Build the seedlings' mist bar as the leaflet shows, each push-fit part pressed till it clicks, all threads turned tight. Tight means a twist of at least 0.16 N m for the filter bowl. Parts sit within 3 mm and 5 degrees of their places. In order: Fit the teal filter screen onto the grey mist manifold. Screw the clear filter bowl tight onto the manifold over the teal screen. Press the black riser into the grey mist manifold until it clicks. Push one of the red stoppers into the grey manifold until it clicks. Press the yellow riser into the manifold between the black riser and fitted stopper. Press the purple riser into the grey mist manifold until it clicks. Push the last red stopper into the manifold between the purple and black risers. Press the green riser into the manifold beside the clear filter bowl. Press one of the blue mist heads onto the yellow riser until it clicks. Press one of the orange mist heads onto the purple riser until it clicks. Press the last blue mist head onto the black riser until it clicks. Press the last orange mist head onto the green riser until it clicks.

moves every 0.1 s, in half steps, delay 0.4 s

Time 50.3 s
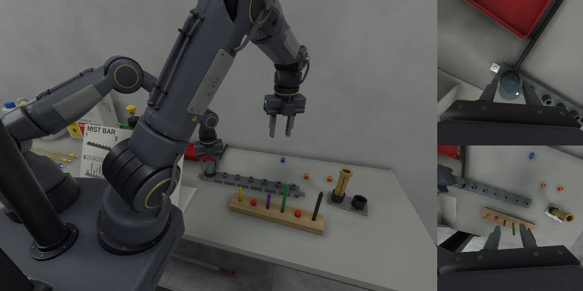C531 R548586404500600500600500507041e507493345 L488642434500600500597500525053e434534404

L497498499502434499500
hold
hold
L497500499500500500486
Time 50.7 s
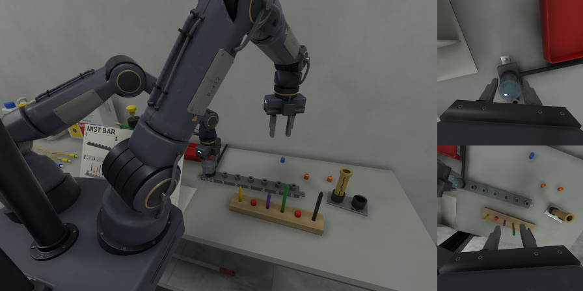C531 R548586404500600500600500507041e507493345 L488642434500600500550500587053e437535398

hold
hold
L497498499500502500500
hold
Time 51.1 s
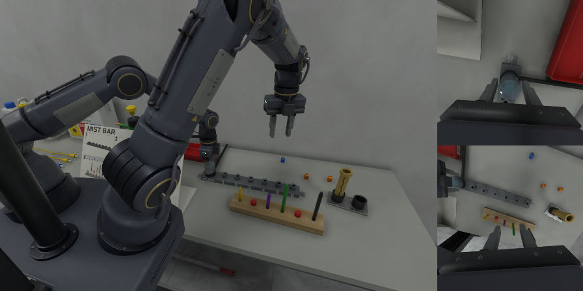C531 R548586404500600500600500507041e507493345 L488642434500600501522499597053e438535396

hold
L497498499500544500495
L497498499500588500500
L497498499500608500500
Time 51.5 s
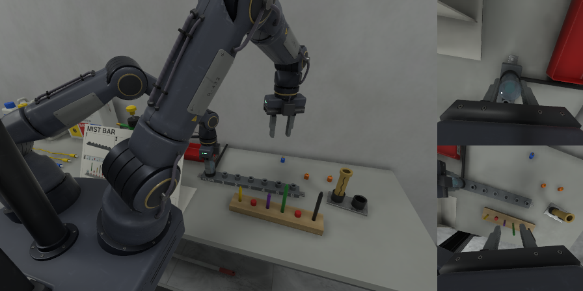C531 R548586404500600500600500507041e507493345 L488642434500600500522500597042e438535396

L497498499500608500500
L497498499500610500500
L497498499500610500500
L497498499500612500500
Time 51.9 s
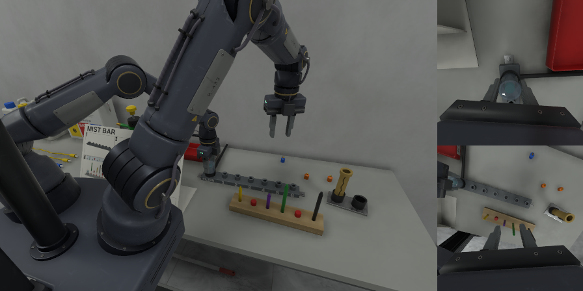C531 R548586404500600500600500507041e507493345 L488642434500600500543500590042e437534398

L497496499500610500500
L497496499500608500500
L497496499500610500500
L497496499500608500500
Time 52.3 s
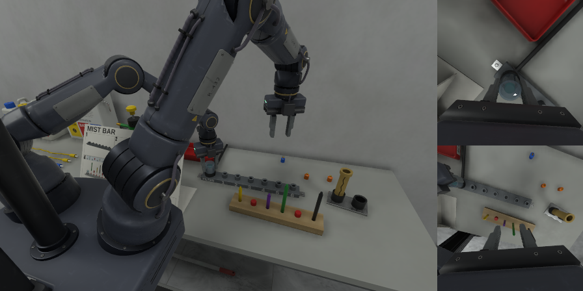C531 R548586404500600500600500507041e507493345 L488642434500600500597500524042e434534403

L496496499500610500500
L496496499500610500500
L496496499500612500500
L496496499500608500500
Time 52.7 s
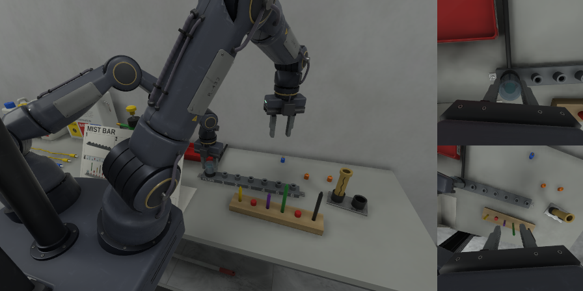C531 R548586404500600500600500507041e507493345 L488642434501600500585499448042e430535409

L496496499500608500500
L496496499500610500500e481516525
L496496499500610500500
L496496499500610500500
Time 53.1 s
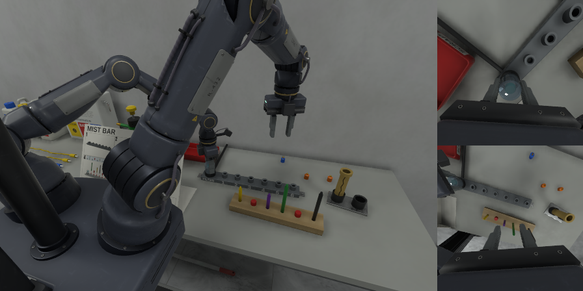C531 R548586404500600500600501507041e507493345 L488642434501600500521499402042e427537414

L496496499500608500500
L496496499500610500500
L497496499500610500500
L498496494500614500500
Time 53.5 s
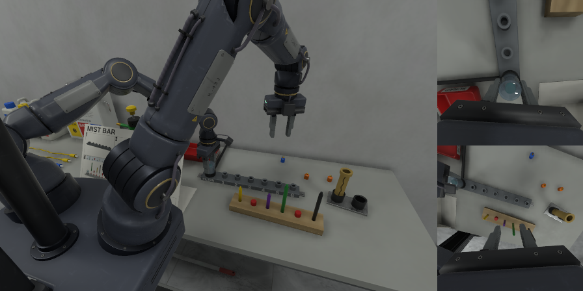C531 R548586404499600500600501507041e507493345 L488642434500600499445499416042e424540419

L496496495498614501500
L496496493498614501500
L496498493499612503500
L494498495499612503506
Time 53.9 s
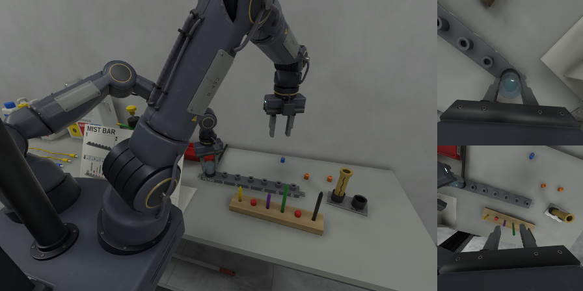C531 R548586404500600500600500507041e507493345 L488642434500600500402500478043e421543422

L494500495499604503505
L496500499501568502500
L496500499500526500500
hold
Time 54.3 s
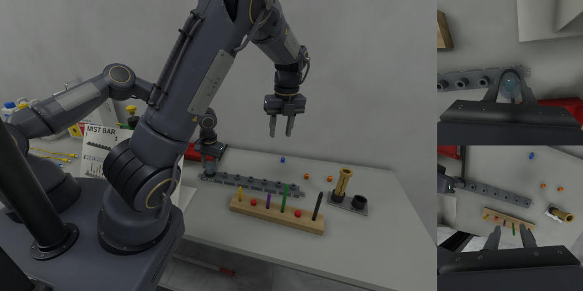C531 R548586404500600500600501507041e507493345 L488642434500600500417500556042e420546425

hold
hold
hold
L495500497501502502521
